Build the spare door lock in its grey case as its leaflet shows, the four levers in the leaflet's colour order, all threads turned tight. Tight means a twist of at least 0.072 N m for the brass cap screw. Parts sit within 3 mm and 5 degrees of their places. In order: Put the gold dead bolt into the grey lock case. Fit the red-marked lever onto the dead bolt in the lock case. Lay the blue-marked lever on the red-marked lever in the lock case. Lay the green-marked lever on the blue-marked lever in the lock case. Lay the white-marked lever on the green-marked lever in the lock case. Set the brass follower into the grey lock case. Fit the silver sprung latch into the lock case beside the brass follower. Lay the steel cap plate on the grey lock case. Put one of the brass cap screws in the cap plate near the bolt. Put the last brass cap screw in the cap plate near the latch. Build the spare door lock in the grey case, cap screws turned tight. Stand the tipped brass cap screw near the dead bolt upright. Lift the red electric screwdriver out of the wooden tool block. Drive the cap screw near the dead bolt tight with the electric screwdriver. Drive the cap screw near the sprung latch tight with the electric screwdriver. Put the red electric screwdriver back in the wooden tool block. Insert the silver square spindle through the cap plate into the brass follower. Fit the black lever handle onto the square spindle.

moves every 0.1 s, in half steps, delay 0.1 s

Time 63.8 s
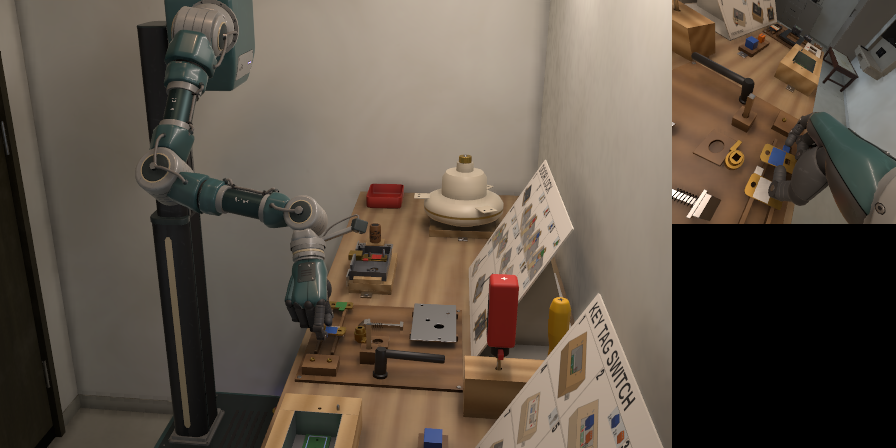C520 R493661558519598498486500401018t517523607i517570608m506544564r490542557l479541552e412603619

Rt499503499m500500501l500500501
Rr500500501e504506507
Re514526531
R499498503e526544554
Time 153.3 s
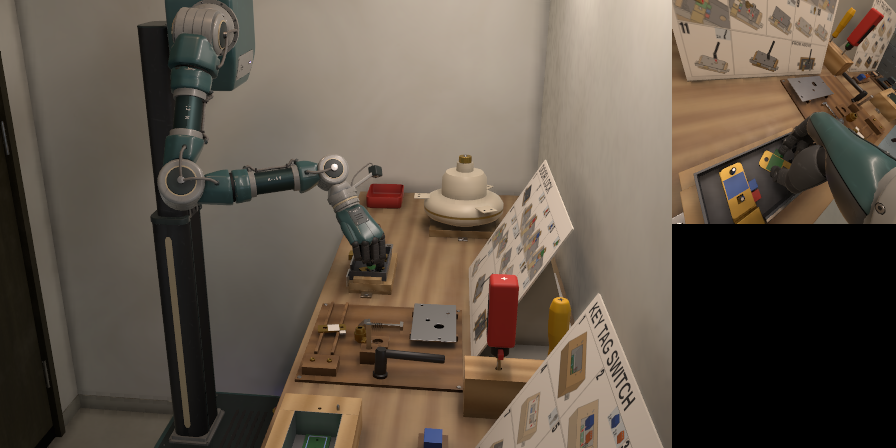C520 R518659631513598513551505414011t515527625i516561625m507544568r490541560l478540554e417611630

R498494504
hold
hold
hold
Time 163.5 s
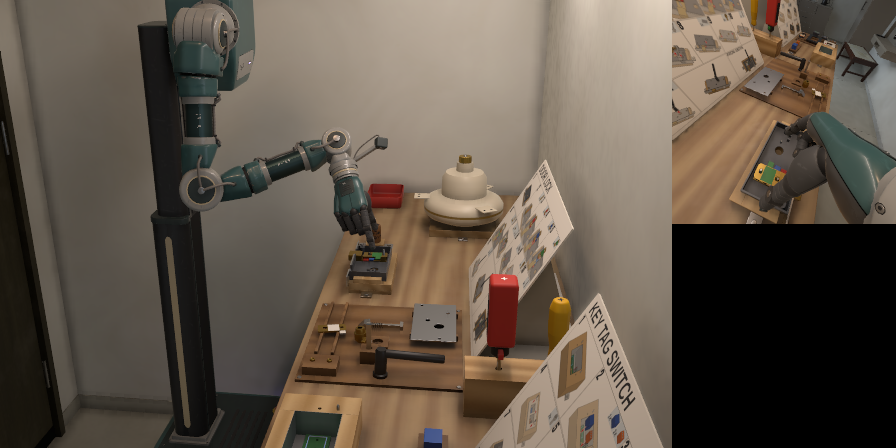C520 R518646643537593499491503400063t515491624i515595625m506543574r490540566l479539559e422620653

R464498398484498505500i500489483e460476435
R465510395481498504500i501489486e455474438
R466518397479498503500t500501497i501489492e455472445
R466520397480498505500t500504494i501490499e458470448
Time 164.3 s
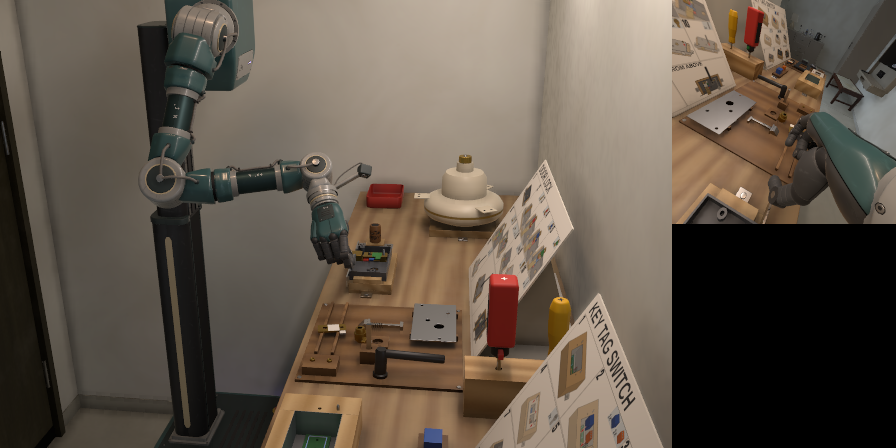C520 R504649601529594485497485401028t516514613i517570608m506543574r490540566l479539559e407609630

R467528394511490512500t501509498e480454445
R470528400511490512500t500502499i500496498m500500499r500500499e487456450
R474526416512492509500t500498500i499500500m500500501r499500500e495464459
R478524434510494506500t500502500e498472469
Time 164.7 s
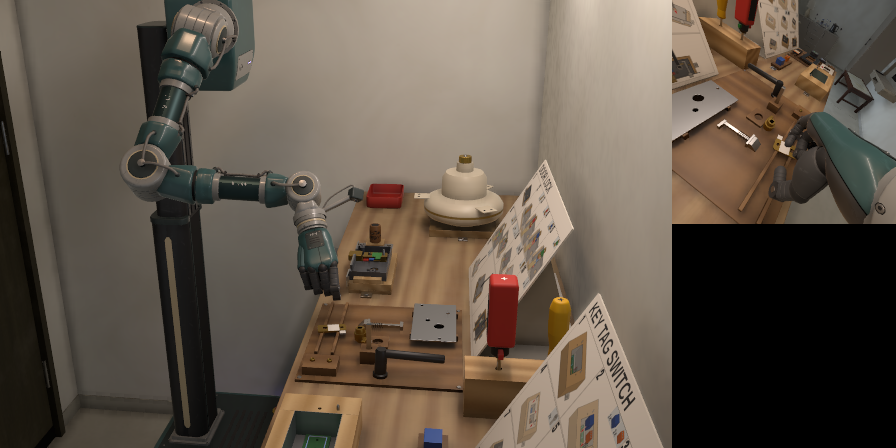C520 R498655579522597495505494400017t517523606i517568607m506543574r490540566l479539559e403600619

R486514464506496503500t501505499i501496499m500500499r500500499l500500499
Rt500501500i500501500m500501500r500500501l500500501
Rt500501500l500500501
Rm500500501r500500501l500500501
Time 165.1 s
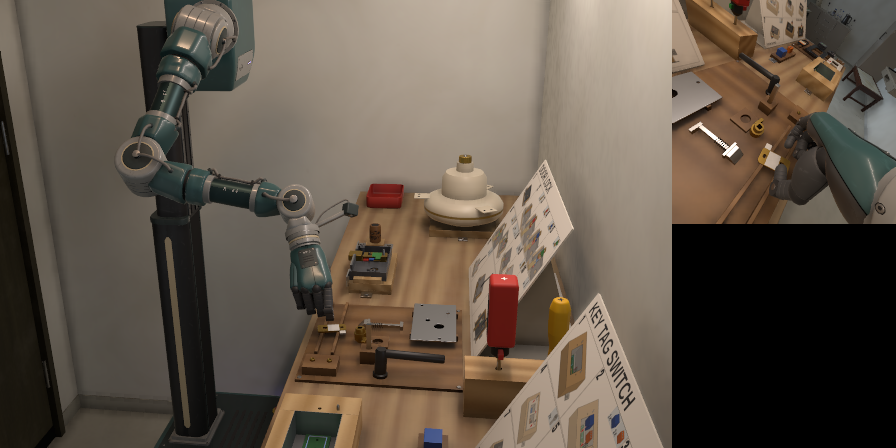C520 R495659570520598501508500400014t517525606i518565607m506543573r490540565l479539559e402596614

hold
hold
R498520501500502500500
R498540501498504501500
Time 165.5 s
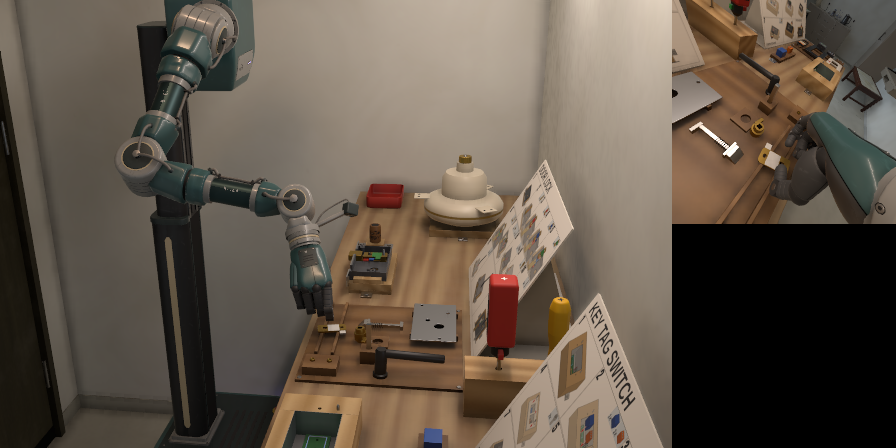C520 R495659570520598501508499400016t517525606i517569607m506543574r490540566l478539560e402596614

R499546503
R501536502
R498520501
hold
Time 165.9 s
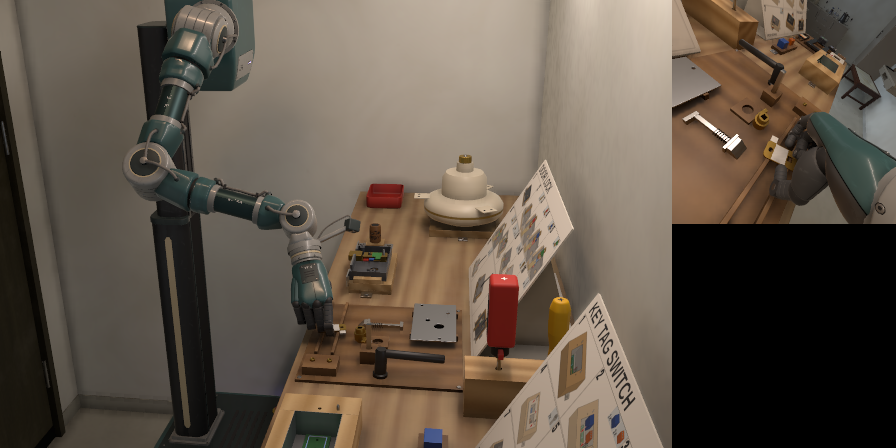C520 R495667570519598500507499400016t517525606i517569607m506543574r490540566l478539560e405600617

R498502504
hold
hold
Rt500505500i500495500
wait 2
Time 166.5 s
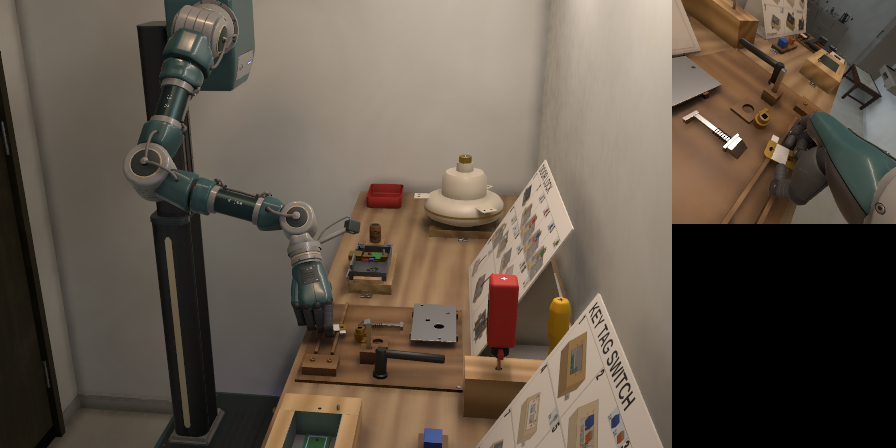C520 R495667570519598500507499400013t517527606i517567608m506543574r490540566l478539560e405600618

Rt499499500i500499500
Rt500501499i501497498m500500499r500500499l501500499
Rt500504498i501494497m500500497r500500497l501500497
Rt500507498i501493497
Rt500505498i501495498m500500497r500500497
Rt500504499i501496499m500500497r500500497l500500497
Rm500500497
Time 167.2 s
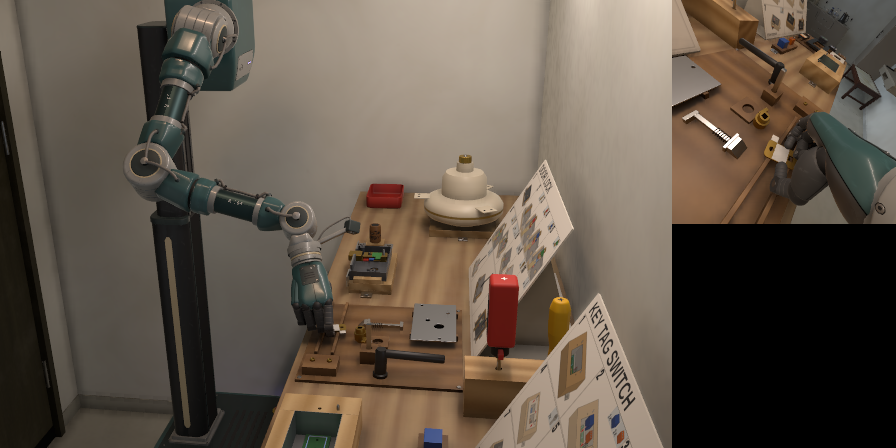C520 R495667570519598500507499400010t518528606i518564607m506543571r490540563l479539557e405600618

Rm500500497r500500497
Ri500495499m500500497l500501498
hold
R499498505m500501498r500501498
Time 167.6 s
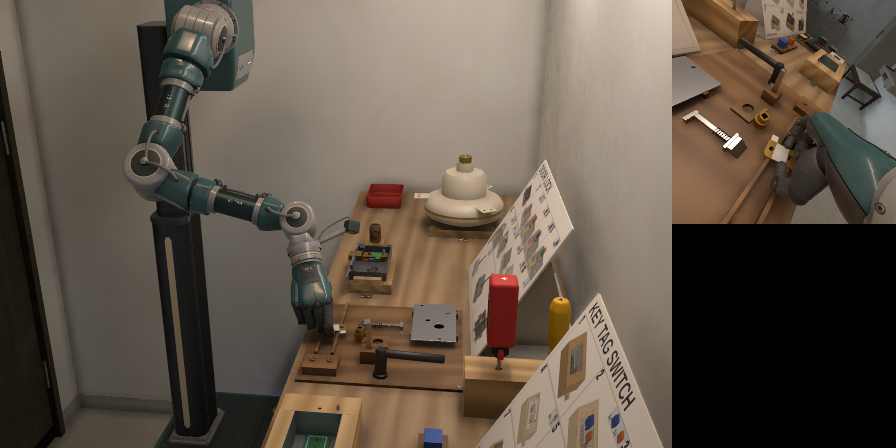C520 R495667570519598500507498400010t518529606i518565607m506543568r490540560l479540555e405600618

R502480515500502500500
R504462523
R505466520500502500500t500504498m500500499r500501499l500501499
R501484509t500502499i501497499
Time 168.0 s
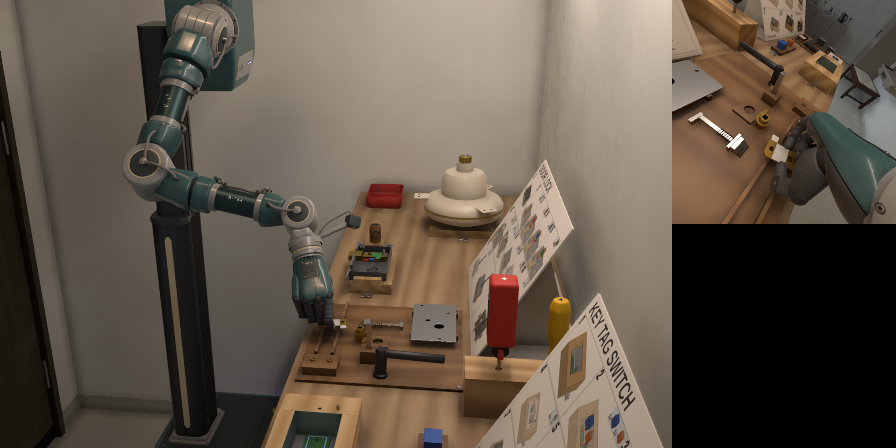C520 R495664572519598500506499400011t518529606i518564608m506544566r490541559l478540553e404600618

Rr500501499
hold
R499498503
hold
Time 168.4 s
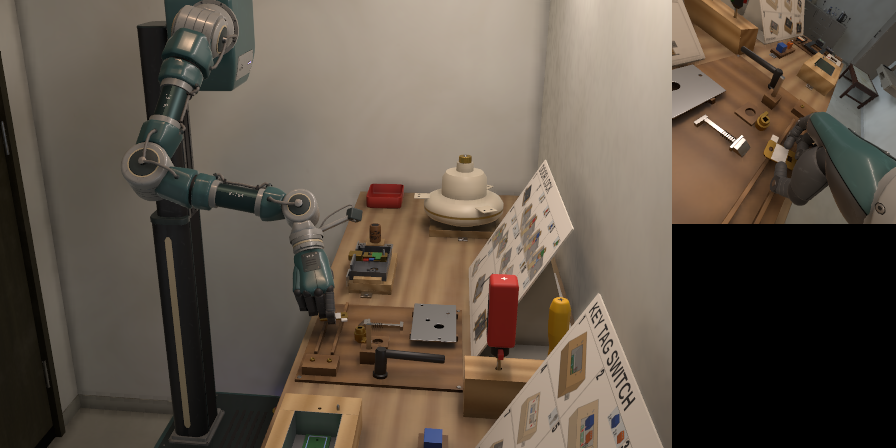C520 R496662573519598500505499400011t518529607i518565608m506544565r490542558l478541553e404600618

hold
R500498504
hold
hold
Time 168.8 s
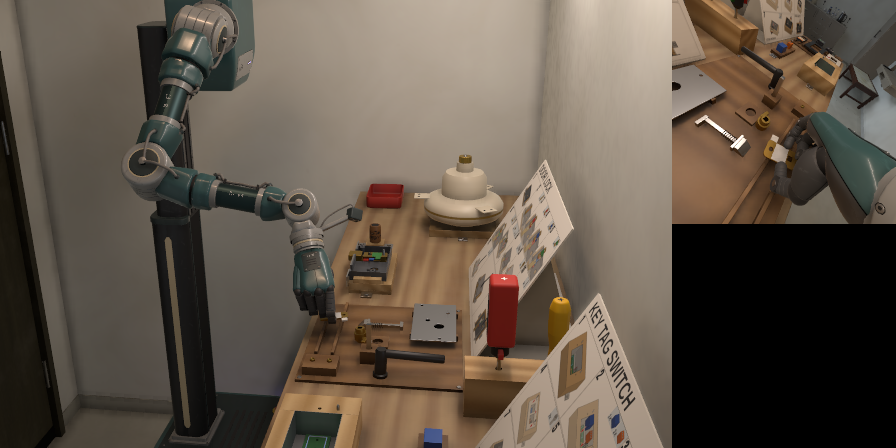C520 R496662573519598500505499400011t518529607i518565608m506544565r490542558l478541553e404600618

hold
R499496503e501508509
Re504530535
Re512548560
R498498501e519554572
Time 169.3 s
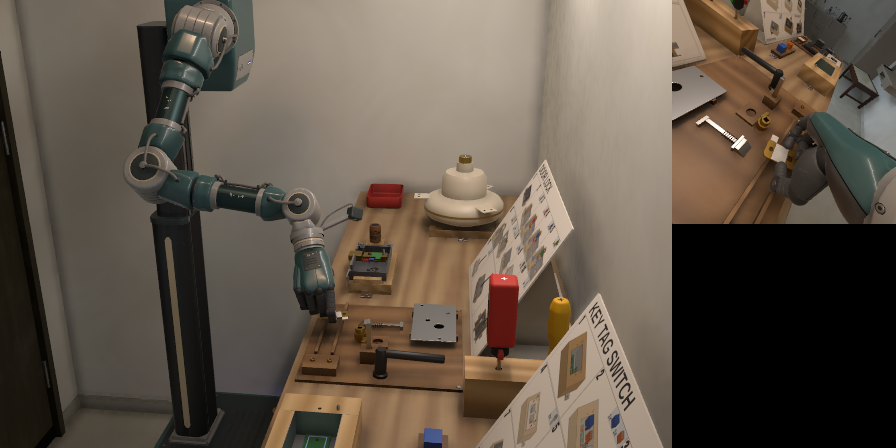C520 R496662573519598500505499400011t518529607i518565608m506544565r490542558l478541553e405602620

Re525552576
Re532548576
R498500501t500503498e538542575
Re545538574
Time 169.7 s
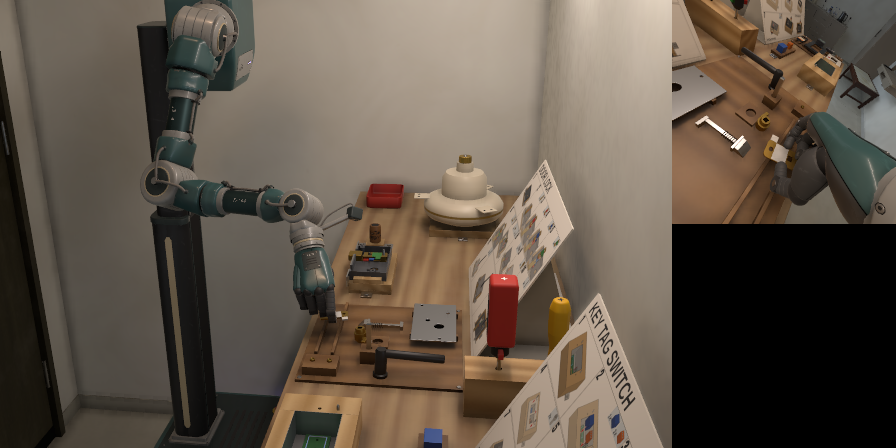C520 R496662573519598500506499400011t518529607i518565608m506544565r490542558l478541553e409613636

R497500502498502501500e551532572
Ri500496498e545522557
Rt500504498i500495498m500500499r499501499l500500499
Rt500503498i500496498
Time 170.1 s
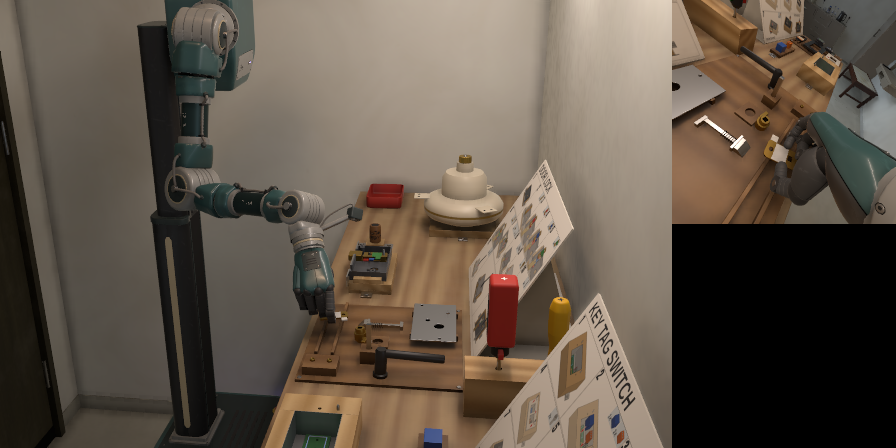C520 R496662574519598500505499400011t518529606i518565608m506544565r490542558l478541553e418619650

Ri500497499
Rl501500500
Rm500500501r500500501l501500501
R502494511t500502499
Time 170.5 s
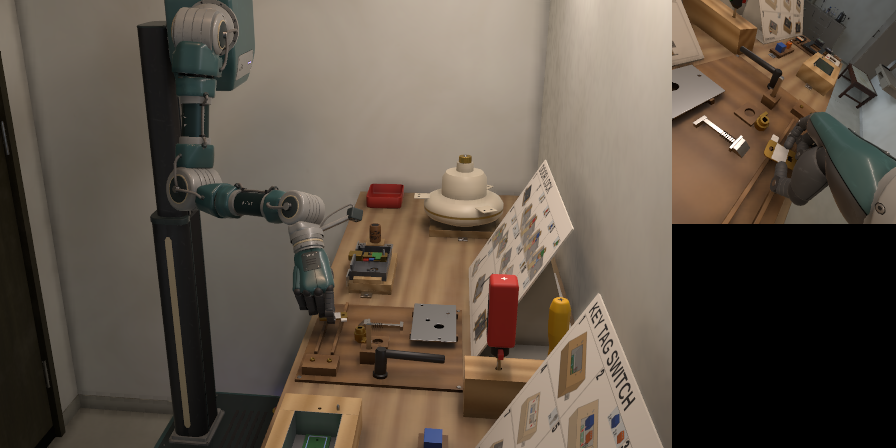C520 R496662573519598500505499400011t518529606i517565608m506544564r490543557l478541552e419619651

R511478542500504500500e496502509
R522464578500506500500e483500503
R528464601500508500500t500503498e481500504
R530472608500508500500i501495498m500500499r500500499l500500499e489500504
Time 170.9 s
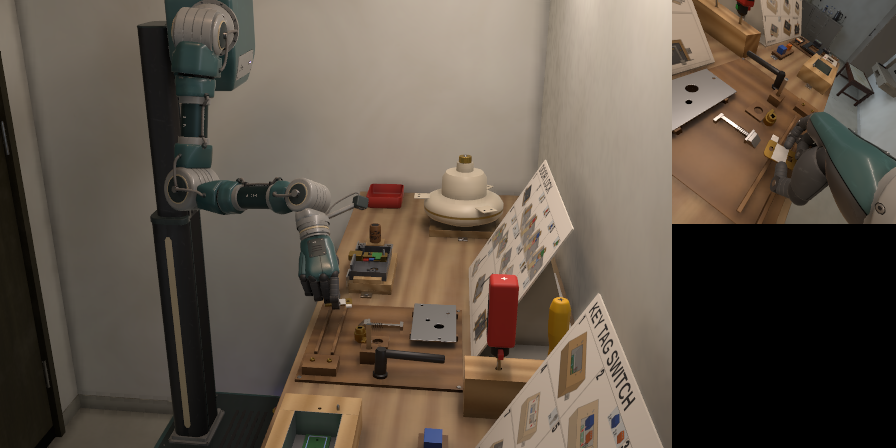C520 R499657583519598499502499400011t518529606i517565608m506544565r490542558l478541553e418620652

R531480609500508500500t500504498e498500504
R532484611500508500500t500505497i501494497m500501498r500501498e504500502
R532486611502508499500t501506497i501493497l500500499e512502500
R532486611502508499500t501507497i501492497e521502497
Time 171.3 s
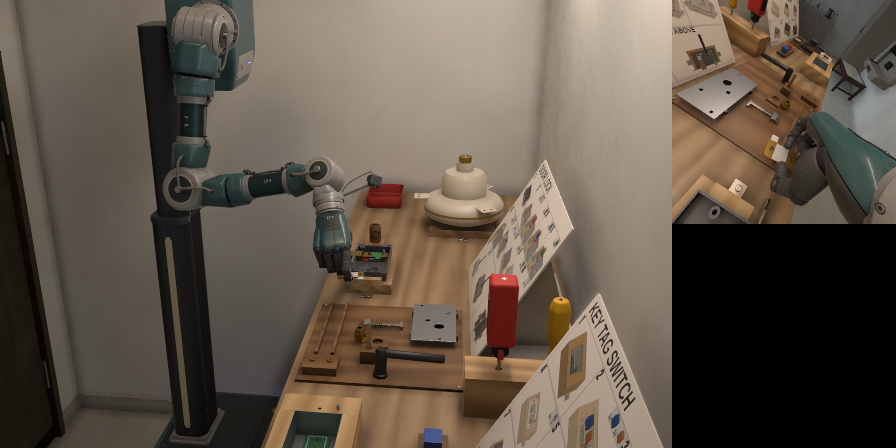C520 R506654605519598497496498400011t517529606i518565608m506545563r490543557l478541552e416620653

R532488611500508500500e530502499
R533492610501508502500e539502503
R534494612503508501500e545506522
R531498609502508499500e546508543
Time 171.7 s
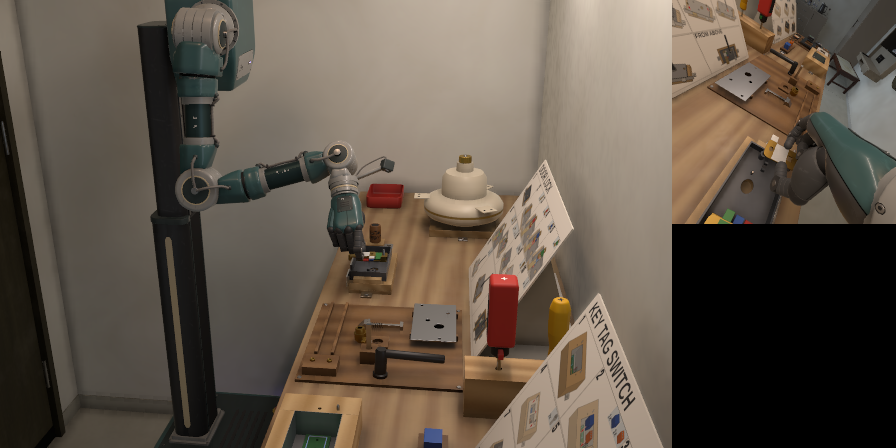C520 R512652627518598496491498400011t518529607i518564608m506545563r490543556l478541551e422620654

R528506601500506500500t500506497i501494497
R522518586500504500500t500503498i500496498
R516526560i500497499m500500501
R508528537500502500500m500499501r500499501l501500501
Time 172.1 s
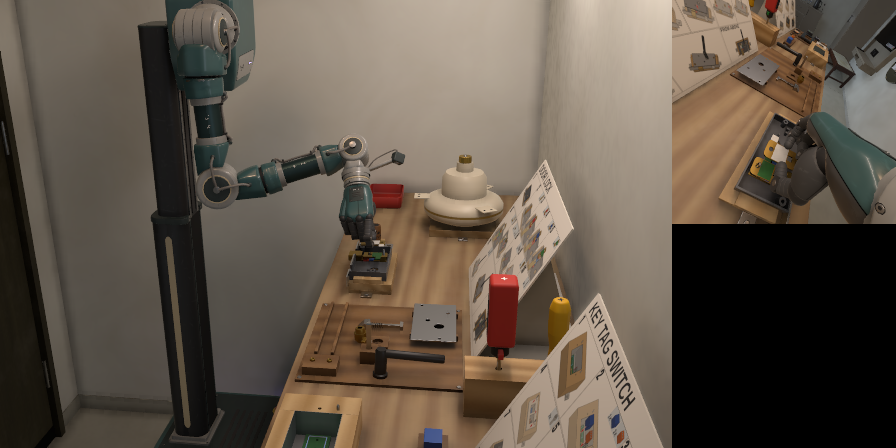C520 R518654646518598496487498401011t518529607i518565608m506545563r490543556l478541551e430622664

R504516519t500502498m500499502
hold
R499498503502500499500
hold
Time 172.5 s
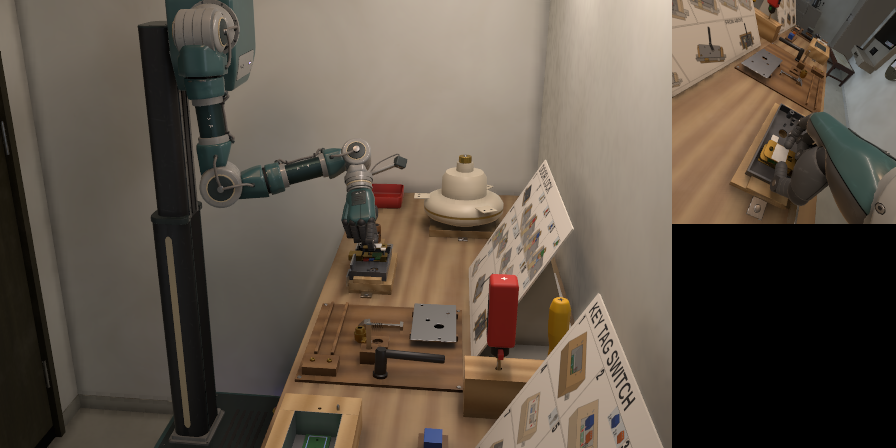C520 R519657649518598496486498401011t518529606i517565608m506544565r490542557l478541552e431622667

R498500501
R498502501499500503500
R499502498500502507500
R500504500500502507500
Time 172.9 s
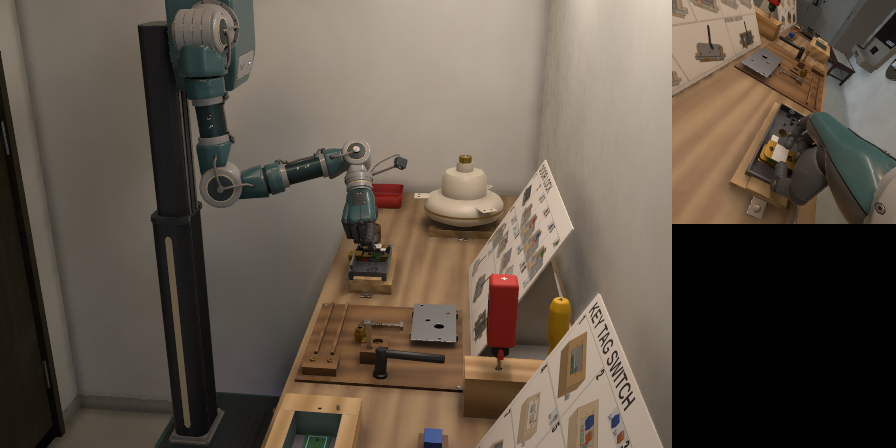C520 R519657649517598496486499401011t518529606i517565608m506544565r490542557l478541552e431622667

R500506500
R497506502
R497506502
hold
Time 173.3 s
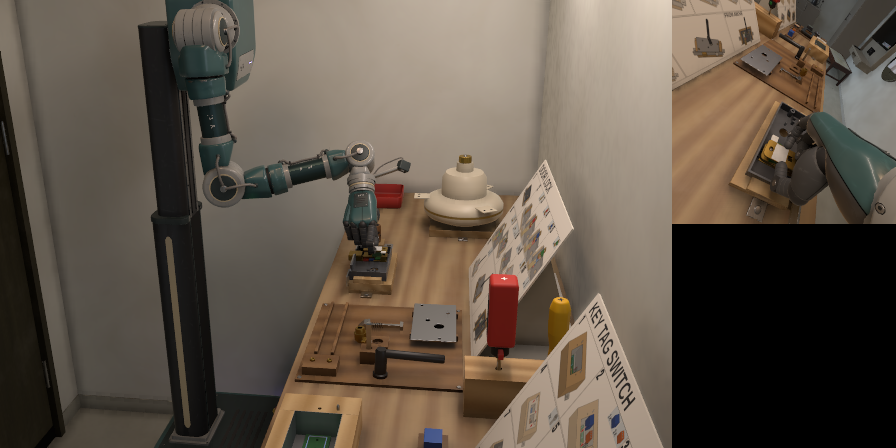C520 R519658648514599496485498401011t518529606i517565608m506544565r490542557l478541552e433622668

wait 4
R498500501
hold
hold
hold
R498500501498500501500
R497502502
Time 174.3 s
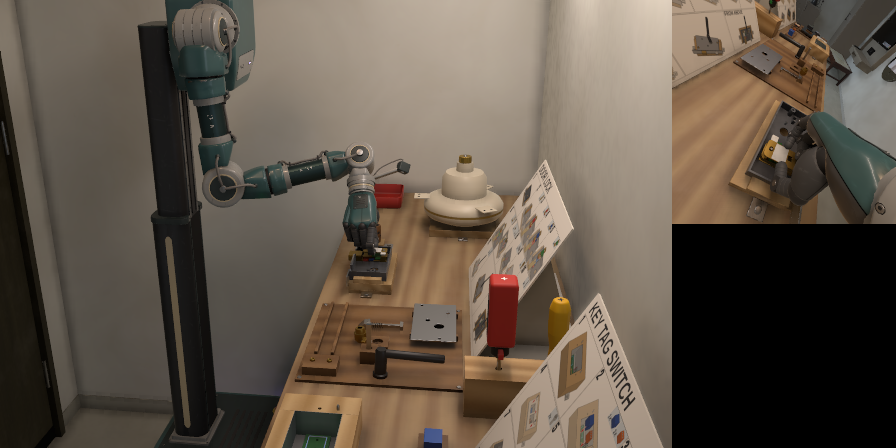C520 R519659648514599496485498401011t518529606i517565608m506544565r490542557l478541552e432622668

R499502503497500499500
R499504503
hold
hold
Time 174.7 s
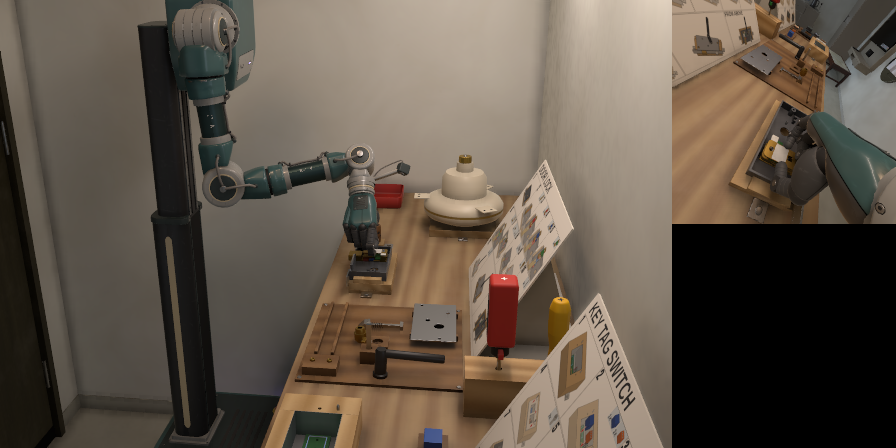C520 R519660648514599495485497401011t518529606i517565608m506544565r490542557l478541552e432622668

hold
R497502502
R497504502
hold
Rt500502499i501496498r500500501l500500501
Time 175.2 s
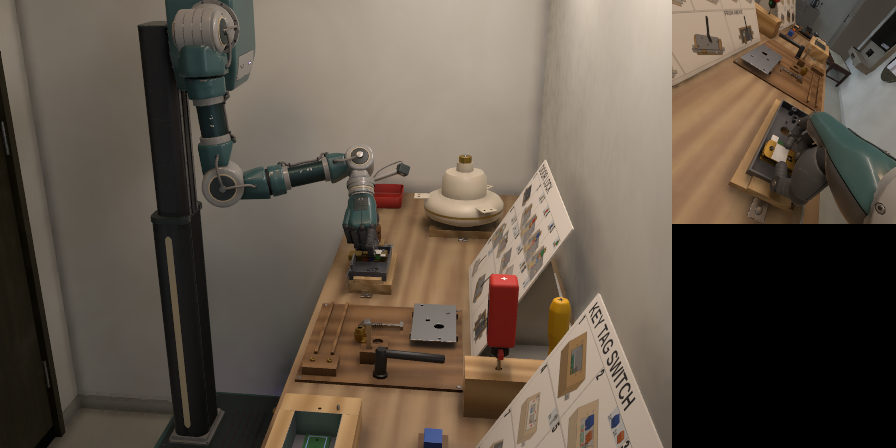C520 R519660648515599495485497401011t518529606i517565608m506544565r490542557l478541552e432622668

Rt500503499i501495498r500501500
Rt500504498i501494497m500501499l500500499
Rt500505498i501493497m500501498r500501498
R499502503498500501500t500503499i500497499m500500499r500500499l500500499
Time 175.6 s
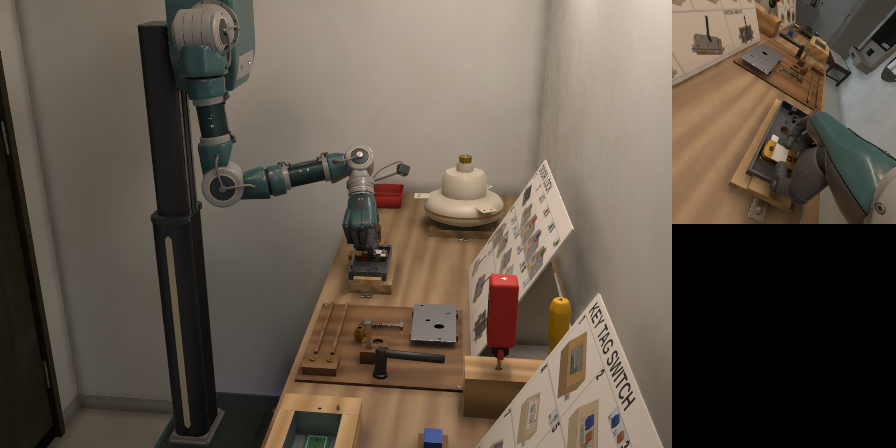C520 R519660648515599495485497401011t518529606i517565608m506545564r490543557l478541552e432622668

Rt500500499i500500501m500499501r500499501l500500501
Rt500499500i500501500
Rt500498500i500502500
Rt500497501i500503499
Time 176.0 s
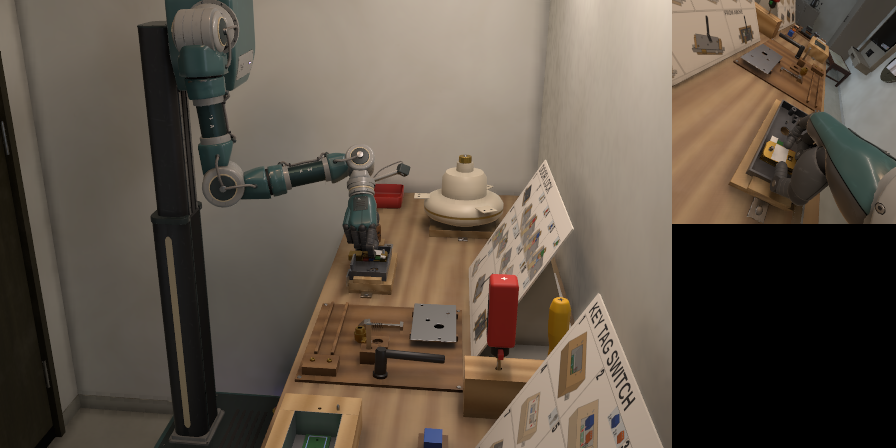C520 R519660648514599495485497401011t518529606i517566609m506544565r490542558l478541552e432622668

Rt500496501
Rt500496501
Rt500496501
Rt500496501
Rt500496501
R498488504
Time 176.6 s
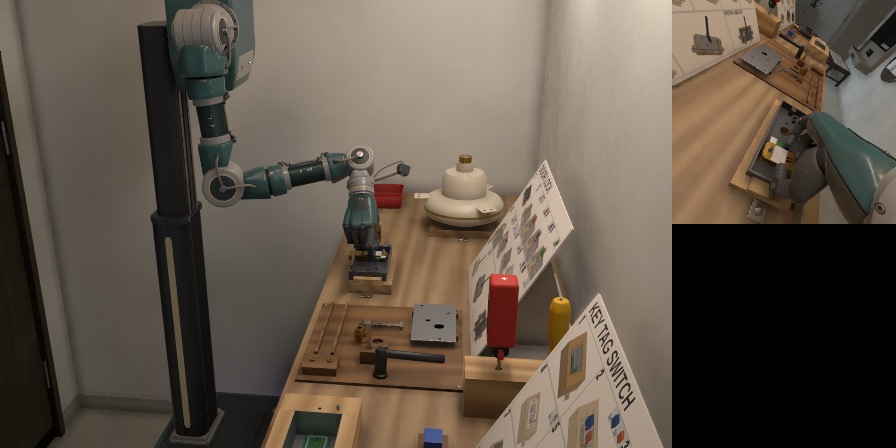C520 R519660648514599495485497401015t518526606i517569608m506544565r490542558l478541553e432622668

R498460504e507498492
R499450503t500500501m500500502r500500501l500500501
R498468501t500502500m500499505r500500502
Rm500500506l501498503
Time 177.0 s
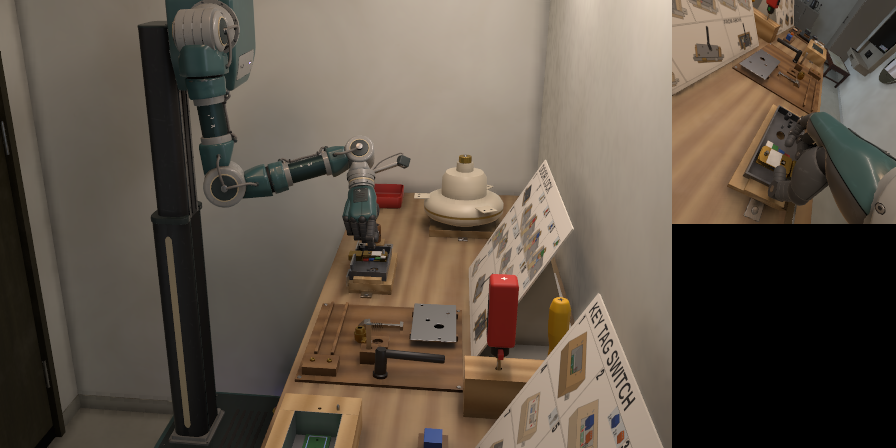C520 R519654648514599494485497401018t518523607i517569608m506544565r490542558l478541553e433622667

Rm500500506r500497504l501498504
Rm500500504r500498504l501499503
R499498503m500500503r500500502
Rt500498504i499504506l501499501
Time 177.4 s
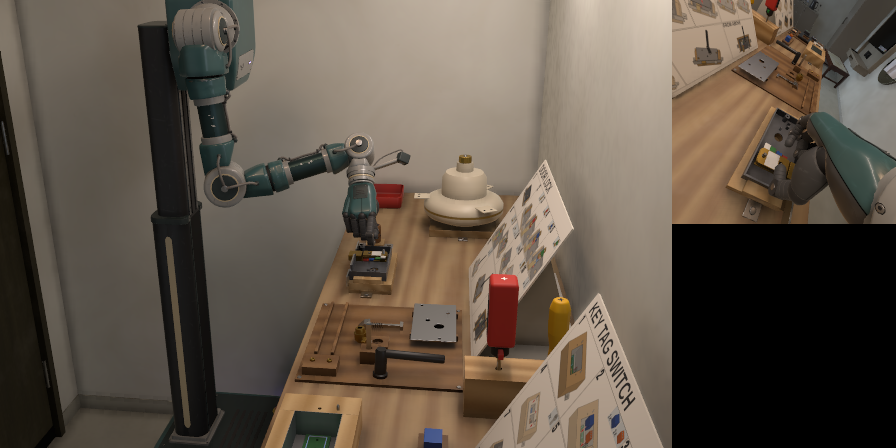C520 R519653648514599494485496401016t518525606i517569608m506544572r490540562l478539557e433622667

Rt500488514i497515515r500502500
Rt501475517i497528516r500500502l500499501
Rt501469513i499531509l500500502
Rt500474504
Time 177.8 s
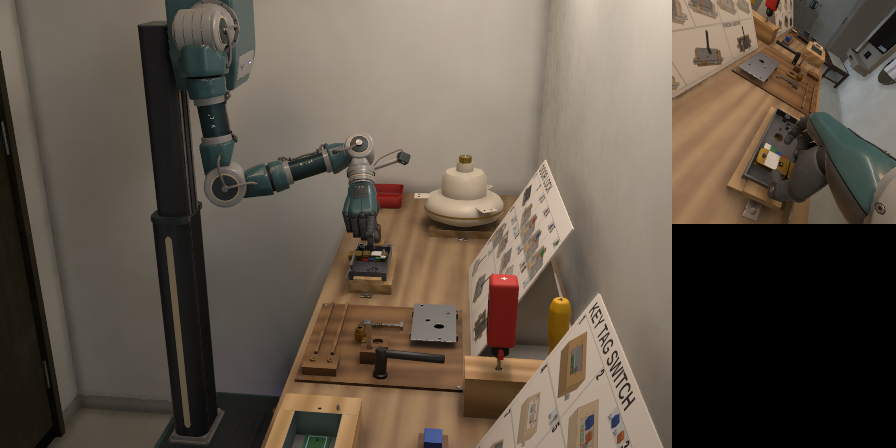C520 R519653648514599494485496401035t518514619i514584623m506544574r490542563l479538558e434622667

Rt497486499i501509498r500499501
Rt497494498r500499501
Rr500499501
hold
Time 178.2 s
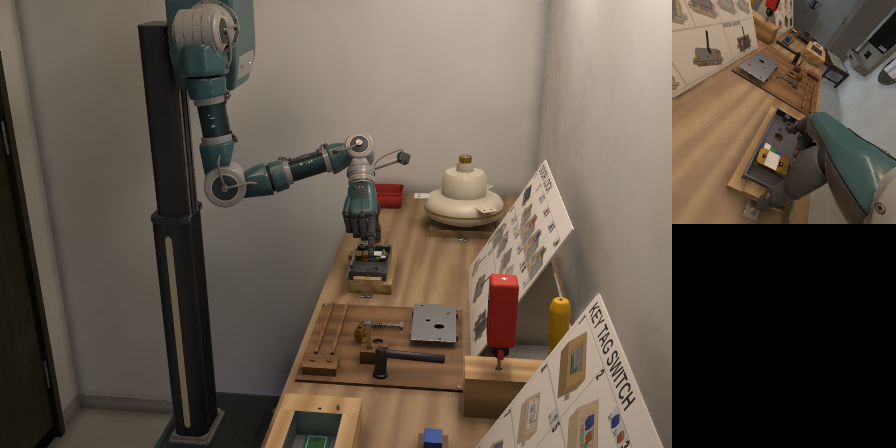C520 R519653648514599494485496401069t516489623i515603625m506544574r490540565l479539559e434622667

hold
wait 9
R496482489499502494500t499510502i500497501
R494464469497502490500t499516501i500491500
R487460438494504482500t499517501i500490500
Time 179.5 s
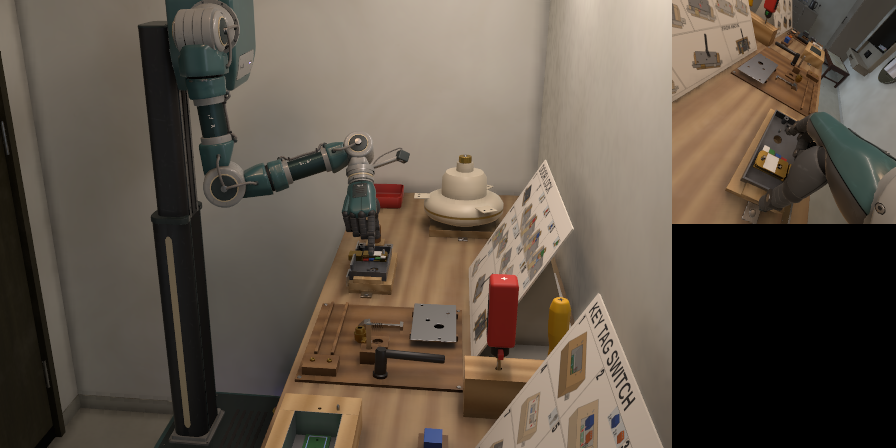C520 R519651647517598494484496401064t515492624i515600626m506544574r490540566l479539559e433622666

R484470417495504480500t500513500i500491499
R482482400497504483500t500512500i500491499e462494446
R483490394498504489500t500514500i500488500e472492443
R485494393498506492500t500513500i500487500e477490444
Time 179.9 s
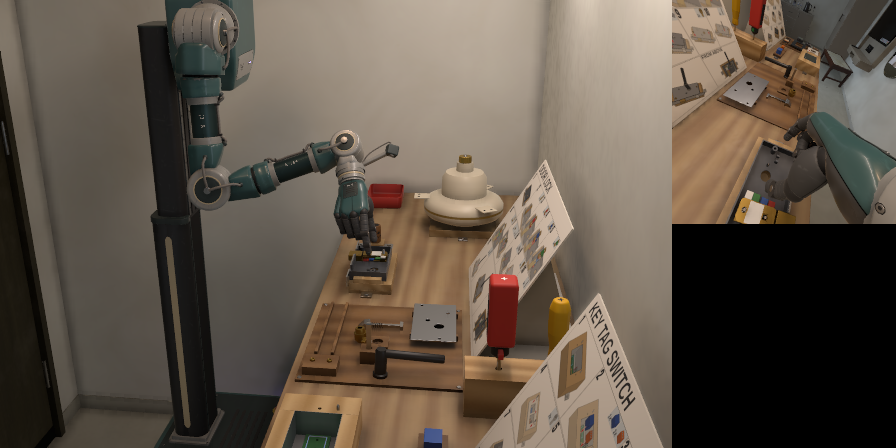C520 R516646629527596491481496402040t515510624i515586625m506544574r490540566l479539559e427621659

R486498395499506494500t500510500i500487500
R485498393499504491500t500508500i500488500
R484500392498504489500t500499500i500497500
R482502393497504488500t501511498i501488498m500500498r500500499l500501499e476484454
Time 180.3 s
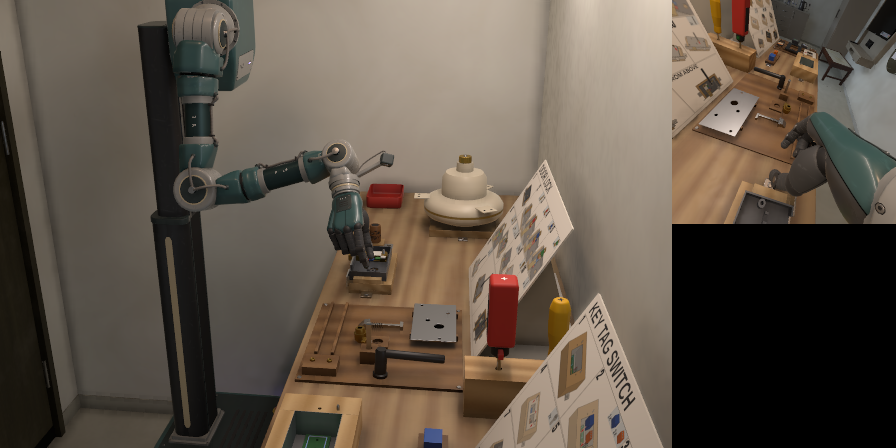C520 R514646607533594490478497403020t515523624i515571625m506544574r490540566l479539559e423619648

R483506394497504488500t500501500i500497500m500500501r500500501l500501500e477482456
R483506394498506485500t500503500m500500501e479482459
R483508394498506485500t500504499i500496499m500500501r500501500
R483512399497504488500t501517496i502483495m500500497r500500497l501500498
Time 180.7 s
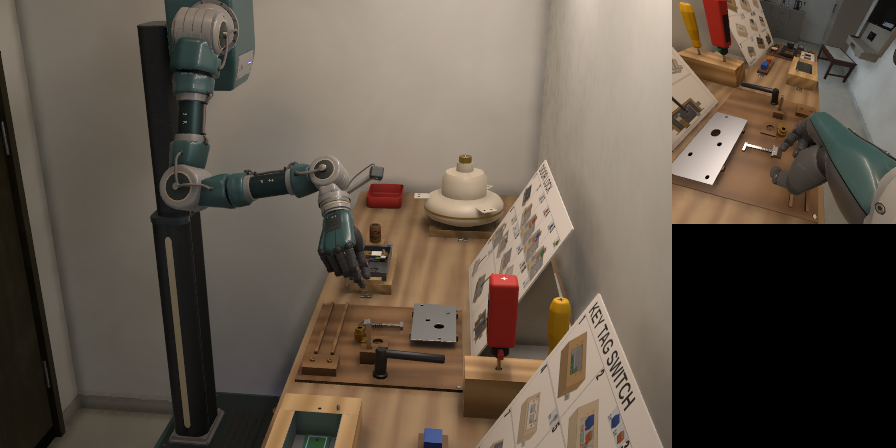C520 R511647584541590488474499403014t515526624i515567625m506543574r490540566l478540559e418616640

R485518405497504488500t500501500i500499500m499500500r499500500l500499500
R486522420t500495502i499506502m500500501r500500501
R490522439499502494500e501488474
R494512466
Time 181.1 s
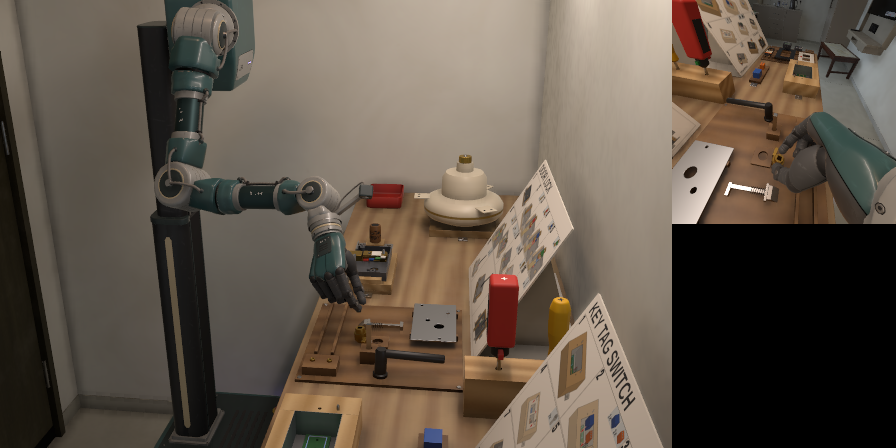C520 R508651566547587486472500404010t515529624i515564625m506543574r490540566l478539559e417613634

R496504489
Ri500501500
hold
hold
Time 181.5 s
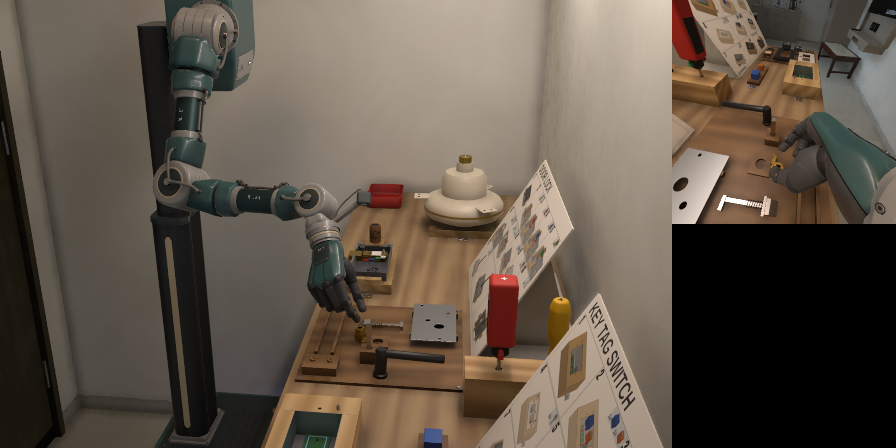C520 R508652562548587486472500404014t515526625i515567626m506544574r490540566l478539559e417612632

R499518505501500497500
R498538508501502495500
R497546506
R498534504
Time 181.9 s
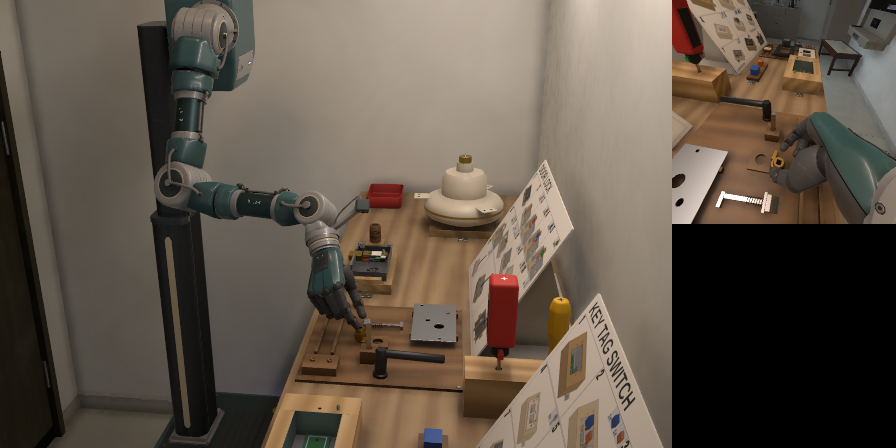C520 R508657563549586486471501404014t515526625i515567625m506544574r490540566l478539559e417613634

R499518503
hold
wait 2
Rt500507500i500495500
hold
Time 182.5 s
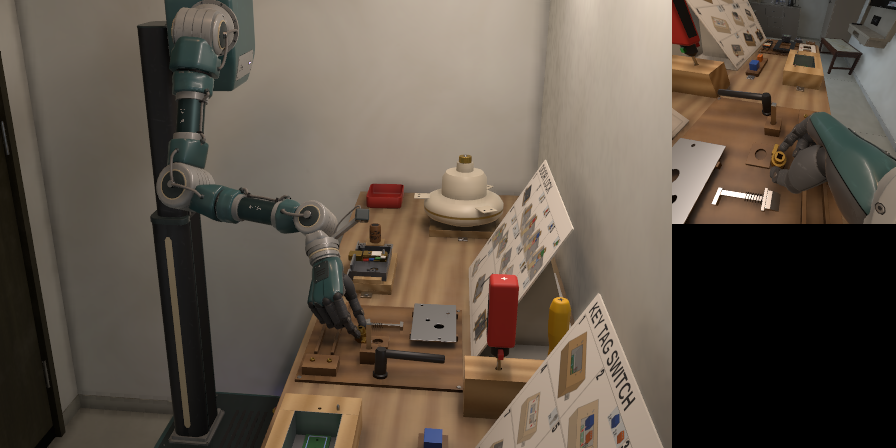C520 R508661563549586486471501404014t515526625i515567625m506544574r490540566l478539559e418614635

Ri500495500
Rt500506500i500499500
Rt500504499i500496499
Rt500507497i501491497m500500498r500500498l501501499
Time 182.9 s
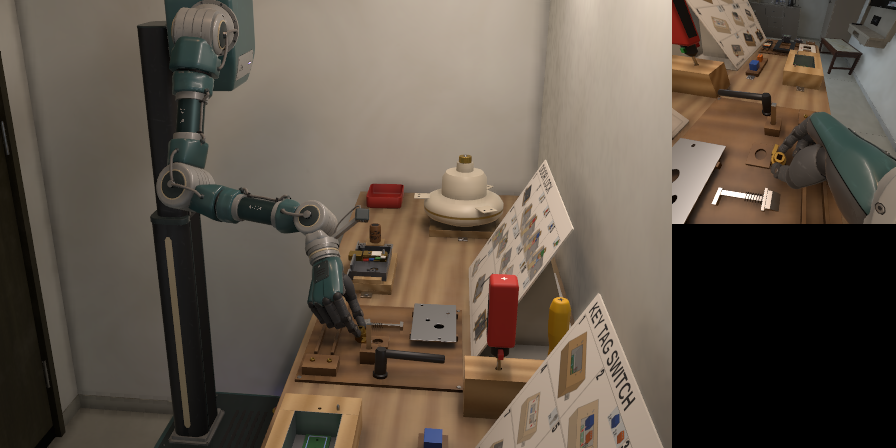C520 R508661563549586486471501404006t515532625i515563626m506543574r490540566l478539559e418614635

R498500501t500507497m500500497r500500497l501501497
Rt501510497i502489497m500500497
Rt501512497m500500497r500500497
Rm500500497r500500497l500500498
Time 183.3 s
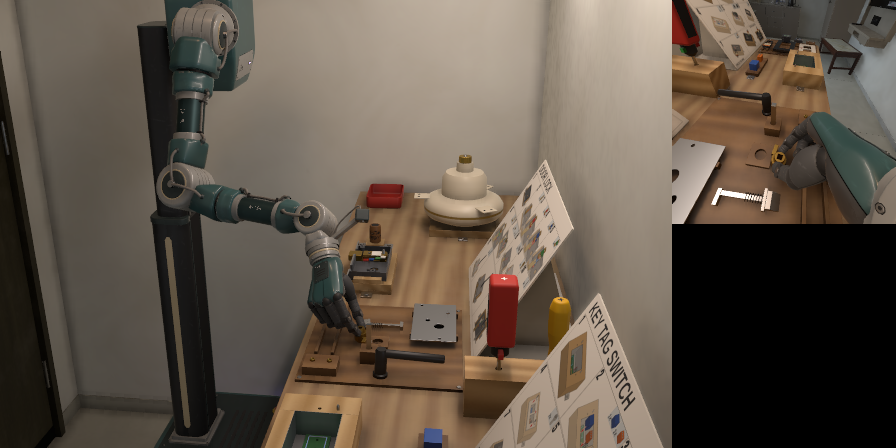C520 R508661563549586486471501404004t515533624i515561625m507544572r490540564l479540557e418614635

Ri501490497m500500497l500500498
R499496505i501489497m500500497r500500497l500501498
R499474514500498500500
R503452529501498502500m500500497r500500497l500501498
